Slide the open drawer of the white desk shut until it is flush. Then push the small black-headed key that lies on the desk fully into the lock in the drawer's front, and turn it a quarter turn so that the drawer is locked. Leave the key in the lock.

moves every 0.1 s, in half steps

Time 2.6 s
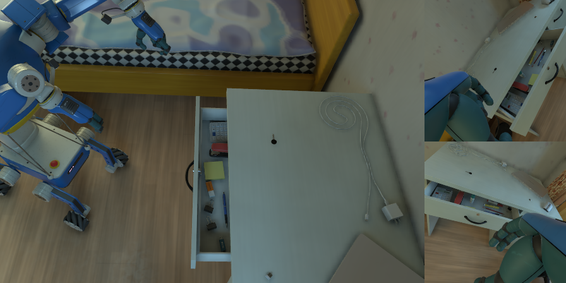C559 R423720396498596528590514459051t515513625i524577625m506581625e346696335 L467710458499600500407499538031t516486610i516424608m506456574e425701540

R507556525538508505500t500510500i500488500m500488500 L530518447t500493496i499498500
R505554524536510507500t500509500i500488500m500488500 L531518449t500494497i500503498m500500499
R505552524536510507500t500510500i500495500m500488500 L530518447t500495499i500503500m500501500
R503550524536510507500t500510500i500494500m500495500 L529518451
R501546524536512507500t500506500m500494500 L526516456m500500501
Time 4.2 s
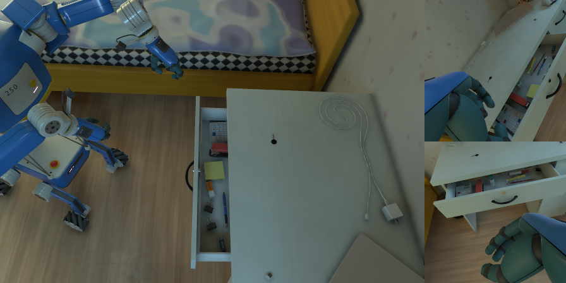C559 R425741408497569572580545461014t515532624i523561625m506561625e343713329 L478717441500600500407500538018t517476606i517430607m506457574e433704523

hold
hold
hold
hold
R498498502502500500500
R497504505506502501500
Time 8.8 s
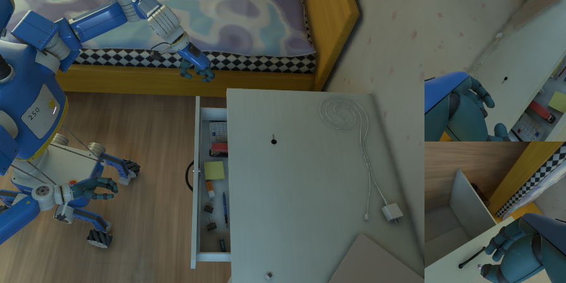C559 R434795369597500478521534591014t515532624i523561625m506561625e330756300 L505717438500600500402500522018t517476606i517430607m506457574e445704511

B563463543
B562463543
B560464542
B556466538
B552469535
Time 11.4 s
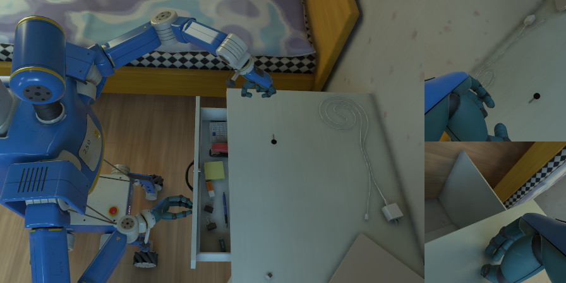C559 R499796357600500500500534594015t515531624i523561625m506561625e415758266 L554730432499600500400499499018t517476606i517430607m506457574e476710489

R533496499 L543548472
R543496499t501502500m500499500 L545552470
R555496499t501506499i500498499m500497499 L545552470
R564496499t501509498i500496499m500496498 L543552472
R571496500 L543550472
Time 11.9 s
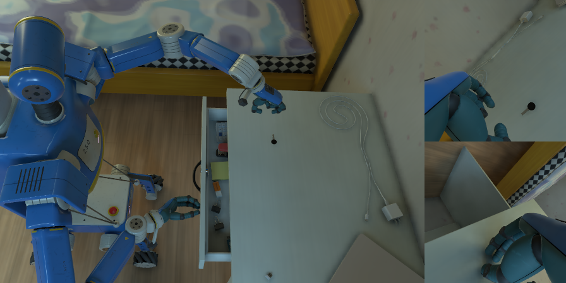C559 R507795357600500500500534594011t515533624i523560624m506559624e420759267 L565743424500600500400500499018t517476606i517430607m506457574e481716480

R571498502t500499501i500502501m500503501 L544550472
R571498502t500496502 L544550474
R569498502i500505502 L540550475
R571496500t501495501i501504501 L533554478e510518461
R569496500t501495501 L526556483
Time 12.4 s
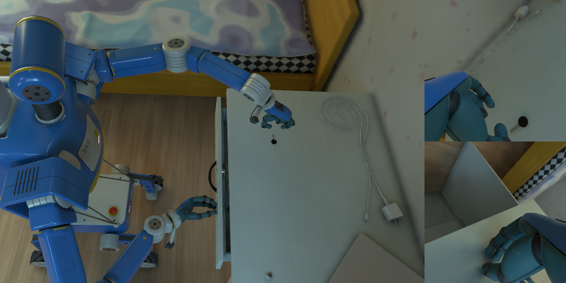C559 R522796357600500500500534594012t515534624i523561625m506561625e430761270 L575755418499600500400499499018t517476606i517430607m506457574e485721469

R566496499 L516558491
R555496499 L507554497
R546496497t501495501i500503501 L502544502
R533496499 L500528502
R523496499 L498514502
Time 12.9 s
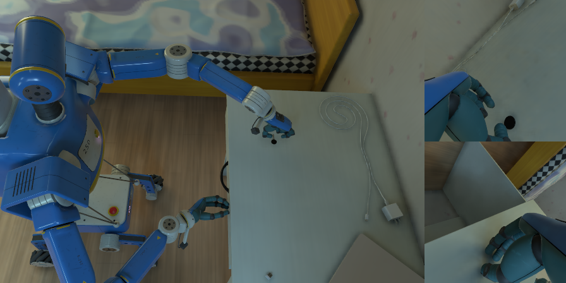C559 R532796357600500500500534594014t515533624i524561625m506561625e436761273 L577767416500600500400500499018t517476606i517430607m506457574e486727467

Rt501495502 L498504500
hold
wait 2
Rt500494501
Ri501501500 L502500502
hold
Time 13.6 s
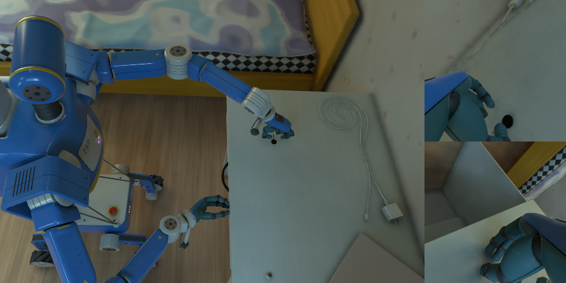C559 R533796358600500500500534594015t516532625i524563626m506561625e436761273 L577768416500600500400500499018t517476606i517430607m506457574e486727467

L502500502
Rt499494501
hold
Ri499500500
hold
Ri500499500 L500502502
R513496495i500499500 L500506502
R515496495 L500510502
R515496495i500499500 L500512500
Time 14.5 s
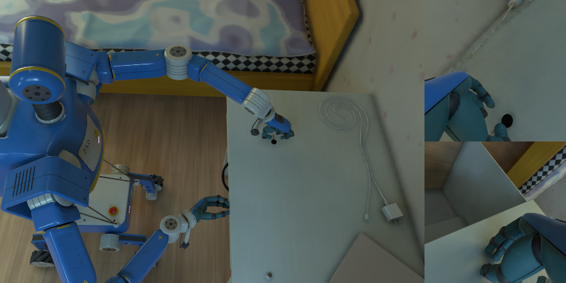C559 R533796358600500501499534594015t515532624i524563626m506561625e437761273 L577769417500600500400500499018t517476606i517430607m506457574e486728467

R515496495 L500512500500502498500
R515496495 L500512502
R515496495 L500512502
R515496495 L500512502
R515496495i500498499 L500512500
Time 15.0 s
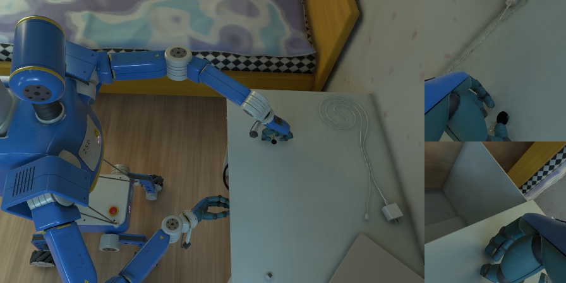C559 R534796358600500501499534594015t515532624i524562626m506561625e437761274 L577773417501600500400501500018t517476606i517430607m506457574e486730468

Rt499494501 L500510500
R513496497 L500510500
R513496497i500501500 L500506500
R515496497 L500504502
R515496497
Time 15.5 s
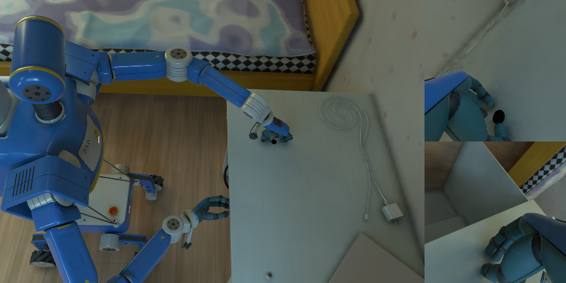C559 R535796357600500500500534594014t515533624i524561625m506561625e438762274 L577775416501600500400501500018t517476606i517430607m506457574e486731468

R515496497t499493502
hold
R513496497
R515496497
Rt499492501 Li500501501
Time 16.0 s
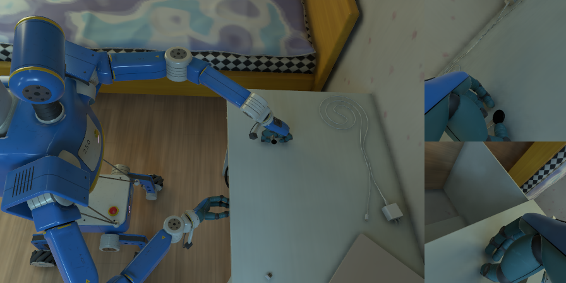C559 R536796357600500500500534594014t515533624i524562625m506561625e438762274 L577775416501600500400501500018t517476606i517430607m506457574e486731468

R515496497
R515496497
R517496495
R517496495
R519496496t499493502
R523496497 Li500499501
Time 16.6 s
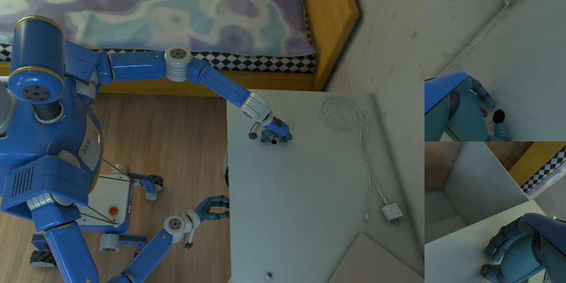C559 R537796358600500500500534594015t515532624i524562625m506561625e439762275 L577774417501600500400501500018t517476606i517431608m506457574e486731468

R526496495
R502500500500500500500 L502502500
Li499500500
hold
Li499498501
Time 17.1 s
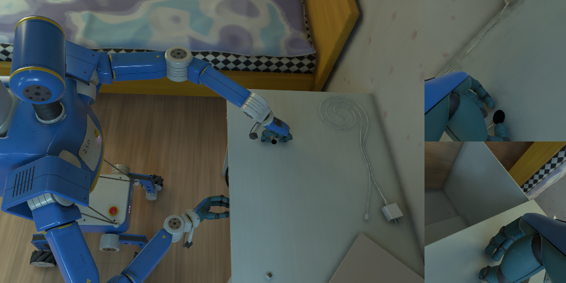C559 R536796358600500500500534594019t514527626i524562625m506562625e439762275 L577775417501600500400501500017t517476606i517431607m506457574e486731468

Rt501499500 L500500502
Rt501500500 Li499498501
hold
Rt501501500 L500500502i499497501
Rt501502499 L500500502500500502500
hold
Rt501503499
hold
Rt502504500
hold
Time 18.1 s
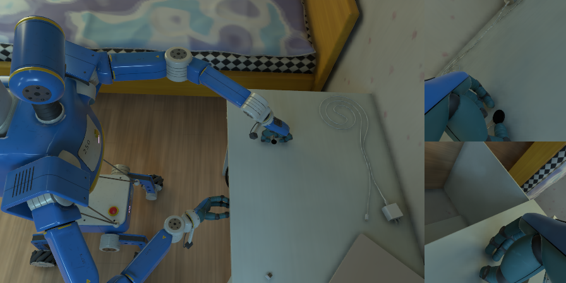C559 R536796358600500500500534594018t515529625i524562625m506562625e438762275 L577774416500600500400500500018t517476606i517430607m506457574e486731468

Rt502505500
Lt500497500i500502501
Rt502506499 Lt500495500i500504500
Li500505500
Li500505500
Li500505500
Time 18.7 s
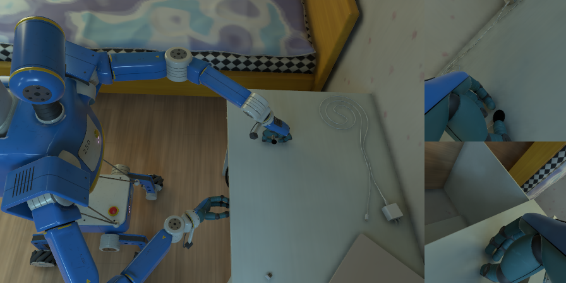C559 R536796358600500500500534594014t515532625i524562625m506562625e438762275 L577775417500600500400500500011t517472606i517434607m506457574e486731468

Lt500499500
Lt500503500i500504500
Li500504500
Li500504500
Li500504500
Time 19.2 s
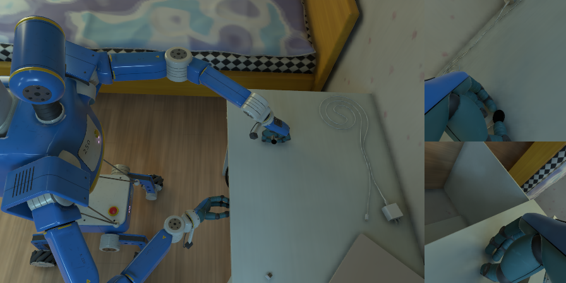C559 R536796358600500500500534594014t516533625i524562625m506562625e438762275 L577775416500600500400500500010t517474606i518440607m506457574e486731468

Rt501502499 Li500504501
Li500504501
Li500502500
Lt500497499i500501499m500500499
Rt500501500 Lt500496499i500502498m500500497
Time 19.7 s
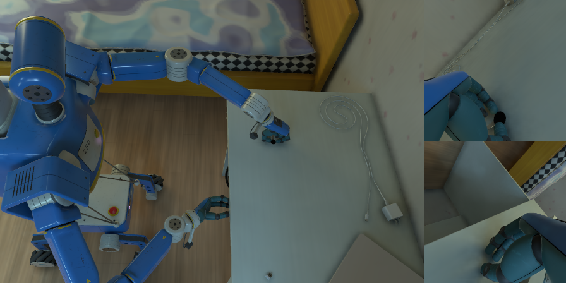C559 R537796358600500500500534594013t516533624i524562625m506561625e439762275 L577774416500600500400500500010t517474606i518443608m506457574e486731468

Ri500500501
Lm500500497
Lm500500497
Rt500499500 Li501504498m500500497
Rt499499500i500502500
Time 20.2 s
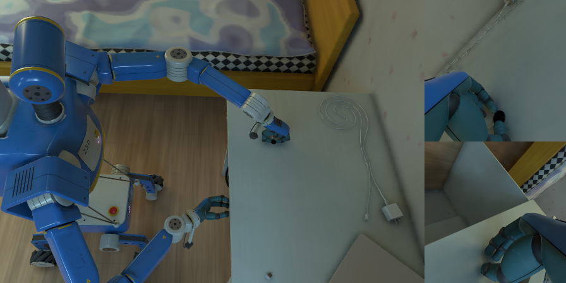C559 R537796358600500500500534594012t516533624i524560625m506562625e439762275 L577774416500600500400500500008t517472607i518441608m506457569e486731468

R494492499496498499500 L500500502m500500497
R478480499493496496500t499498500 L500492502
R455466501485492493500 L496476501502502500500
R436450505478486489500 L482442496504512503500m500499498
R430438512472482486500i500499500 L467420491507522504500
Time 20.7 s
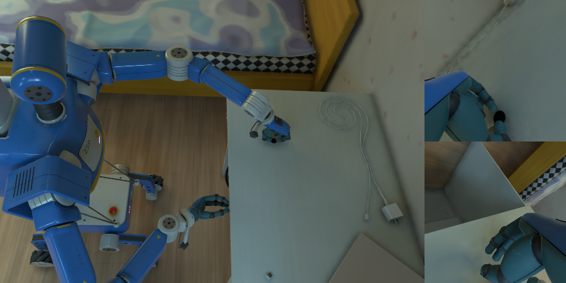C559 R530791358600497506496542591015t515532624i524562625m506562625e437754270 L576771416499600501400499503009t517472607i519441608m506456566e486729468

R446438526470482486500 L461428490509528504500
R467442540468480485500 L461454490513530507500
R491448555468480485500 L462476488513532509500
R501450564468480485500 L462486488513534509500
R504450568468480485500 L459490490513536507500
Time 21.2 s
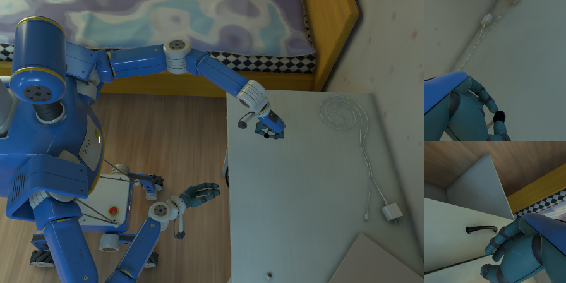C559 R522777369596488524489565575015t515532624i524561625m506562625e445737271 L567760413495599512404492528009t517472607i519441608m506456565e485723471

R505448566468480485500 L459490490513534507500
R505448566468480485500 L460492488513534507500
R505450566468480485500 L460490488513534509500
R505450566468480485500 L460490488513534509500e498488502
R511448566468480485500 L460490488511534508500
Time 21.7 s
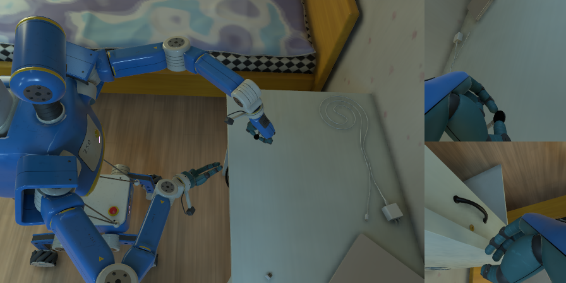C559 R523766385589485543488584553015t515532624i524561625m506562625e460722280 L557758411495597524417482553009t517472607i519441608m506456565e485722472

R524452564470482486500 L460490488513534507500
R539460557476484489500 L461492490513534507500
R555470550482488490500 L464492488511530506500
R559476539485492493500 L469494492509524506500
R551484529489494496500 L475494493507518506500
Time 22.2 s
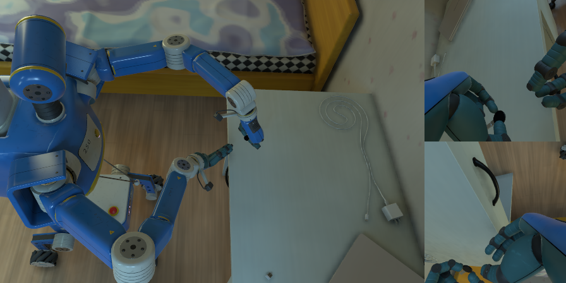C559 R533757399581486557491593535015t515532624i524561625m506562625e470707295 L549757408497594535435472570009t517472607i519441608m506456565e484720472

R535488517493496496500 L484494497504514503500
R517494508
hold
hold
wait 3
L496496499
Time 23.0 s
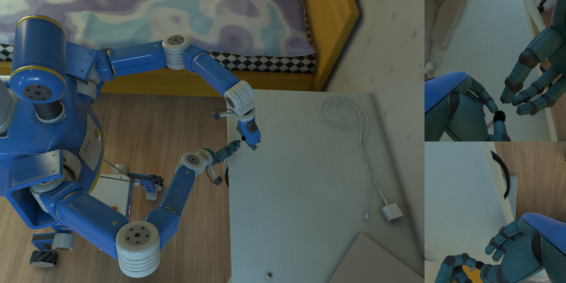C559 R538756401580487558492595532015t515532624i524561625m506562625e472704299 L547756408498593536440470574009t517472607i519441608m506456565e484720472

hold
hold
hold
R506498509
R513496517500498500500
R520494522 L498498502
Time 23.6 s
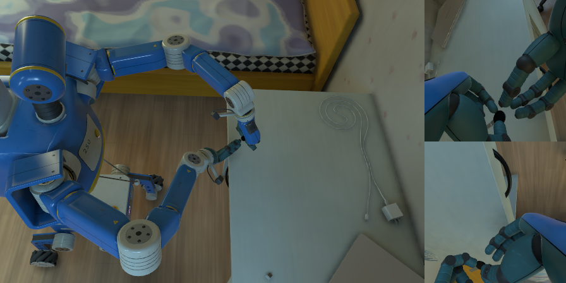C559 R539756403580487559492595532015t515532624i524561625m506562625e473704300 L547756407498593536439470574009t517472607i519441608m506456565e484720472

R518494520
R515494515
R512494511
R509494506
R503496505
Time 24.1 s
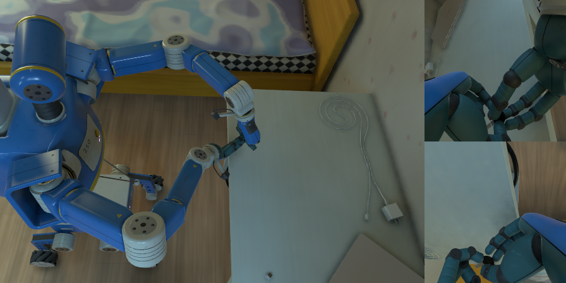C559 R543755406580487559492595532015t515532624i524561625m506562625e475703304 L547756407498593536439470574009t517472607i519441608m506456565e484720472

hold
hold
hold
Rt500503500i500495500m500496500
hold
Rt500503501i500495500m500495500
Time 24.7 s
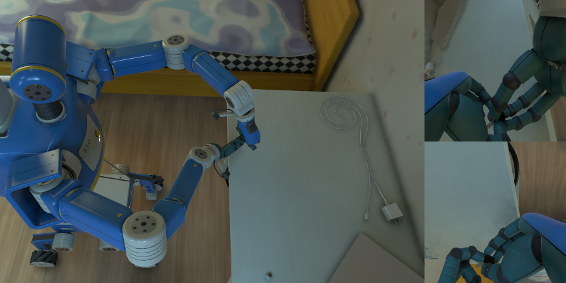C559 R544755406580487559492595532009t515534624i524557626m506558625e475703304 L547756408498593536439470574009t517472607i519441608m506456565e484720472

Rt500503501i500494500m500495500
Rt500504500i500495500m500496500
Rt500506500i500495500m500495500
R500496500t500506500i500499500m501500500
Rt500505500i500500499m500501500
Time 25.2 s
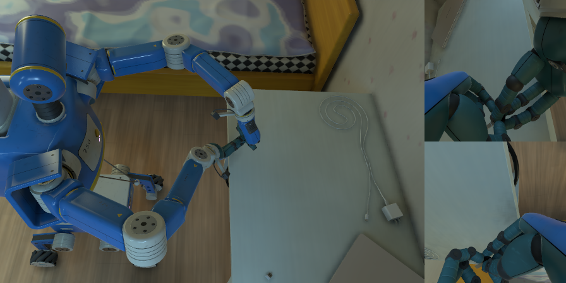C559 R544755406580487559492595532000t515538625i524553626m506554626e475703304 L547756407498593536439470574009t517472607i519441608m506456565e484720472

Rt500504498i499495498m500497498
Rt501510496i498491497m499492497
Rt502516493i497487496m499489495
Rt502518493
hold
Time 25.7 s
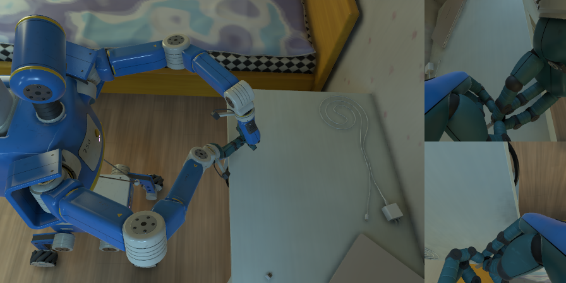C559 R544755406580487559492595532000t515540624i525552626m506553625e475703304 L547756407498593536439470574009t517472607i519441608m506456565e484719472

Lt500499499i500502500
Lt499500500i500500501
Lt500502500i500498500
Lt500505502i500495500
Lt499507499i498488500m500500502
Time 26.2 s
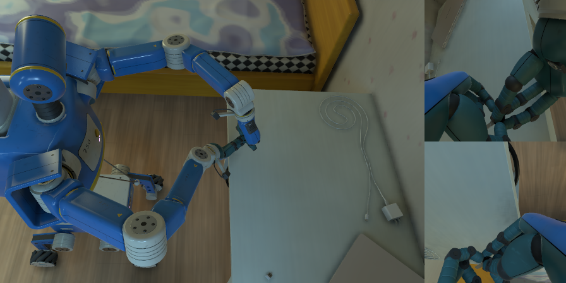C559 R544755406580487559492595532000t515540624i525551626m506553625e475703304 L547756407498593536439470574012t517474607i519440607m506456565e484719472

Lt499508499i498487500m500501505
Lm500500506
R496498501500500502500 Lt501499500i500498500m500500506
Lt501496500i500501500m500500505
Li500502500
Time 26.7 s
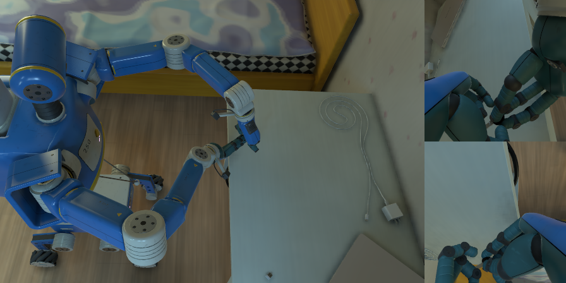C559 R544755406580488559491595531000t515539624i525551626m506553625e475702305 L547756408498593536440470574021t517478606i517429607m506456573e484720472

R489500494 L498488498
R471504482 L500474492
R449510471508502502500 L497458487
R433516470520504504500 L495446487
R426522473531506506500 L490444500
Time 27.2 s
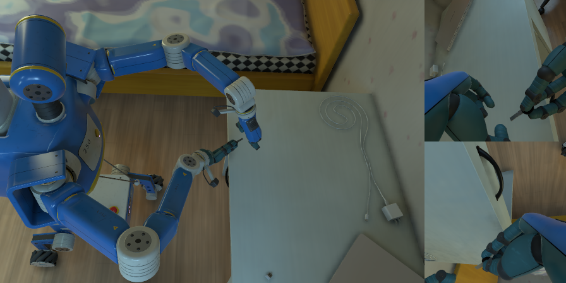C559 R534758401581485557490592539000t515539624i525551626m506553625e472708297 L546749406498593536439470574019t517477606i517429607m506456574e485716470

R427524477537506508500 L485450521502500500500
R432524482539506508500 L480460547
R442524486539508508500 L475466560e481484551
R455526489539508508500 L474468566
R468528489539508508500 L474470568
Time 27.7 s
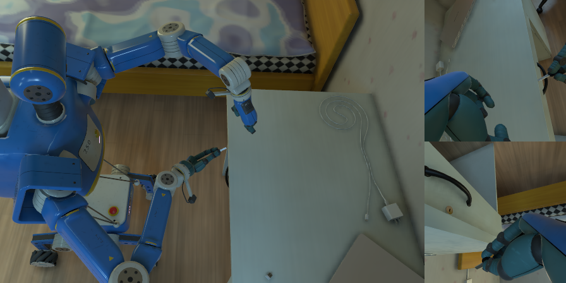C559 R520764396586475544487573567000t515539624i525551626m506553625e463735284 L541740417498593537439470574019t517477606i517429607m506456574e481712478

R480530490539506508500 L475470562
R490534490539506508500 L478474557
R496536491539506508500 L481478545
R496534491539508508500t503519493e432622511 L486484536
R496534491541508508500e424624521 L489488522
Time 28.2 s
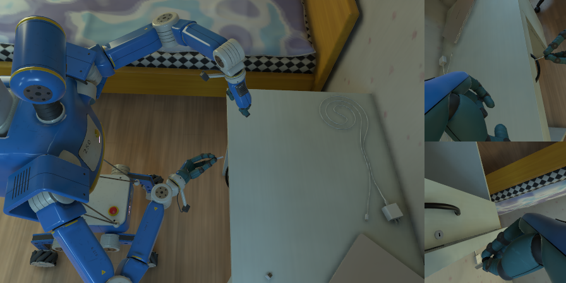C559 R519772393590469530487546588000t515539624i525551626m506553625e449764282 L537735429498593537440470574019t517477606i517429607m506456574e476711489

R496534491541508508500e414626533
R498536491539508508500e400630551
R500534492539508508500
R509538494537508508500
R526544495531506506500
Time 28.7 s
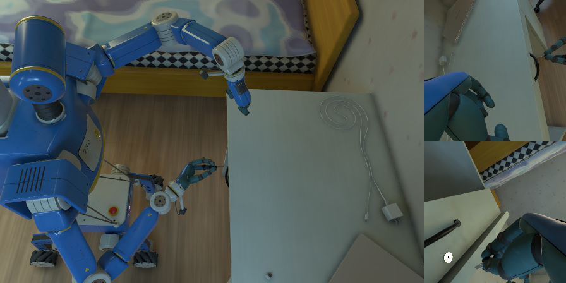C559 R520781391594469514490514598000t515539625i525551626m506553625e425794295 L537735429498593537440470574019t517477606i517429607m506456574e476710490

R535542497525506505500 L500498502
R535536499520504504500t503519492i496489495m499492496
R522524502512502502500
R510510502
hold
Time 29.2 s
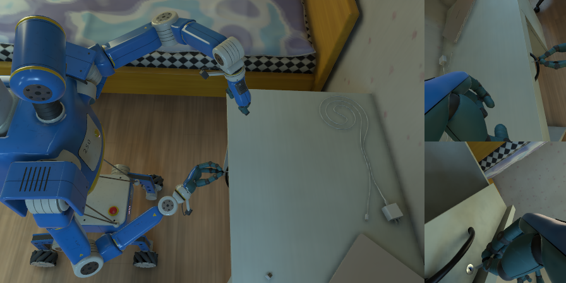C559 R526789390595470509492503600000t515539624i525551625m506553625e414807315 L537735430498593537440470574019t517477606i517429607m506456574e476710490

hold
hold
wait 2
R500496500
R500494500
hold
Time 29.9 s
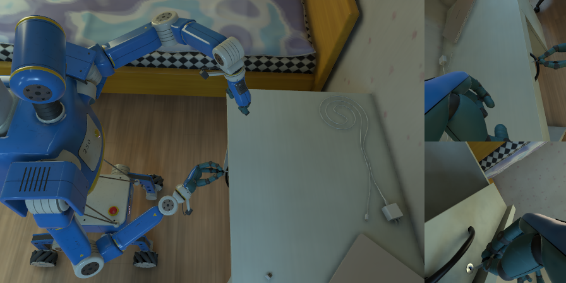C559 R526788390595470508492503600000t515539624i525550625m506553625e415806315 L537735430498593537440470574019t517477606i517429607m506456574e476710490

hold
hold
R502498500505498497500
R508500500512496490500
R511502498517494487500
R511502498512496490500
